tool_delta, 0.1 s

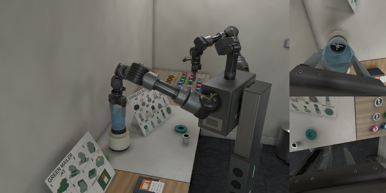R 371 768 2001, 0 100 0, 22 0 98, 36. L -169 841 1588, 0 100 -1, 79 0 -61, 90. Base. Camera 1092, 0 42 91, 100 0 0

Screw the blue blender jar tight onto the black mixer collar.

R501501501500500500500 L501500506500501544517 B500500500
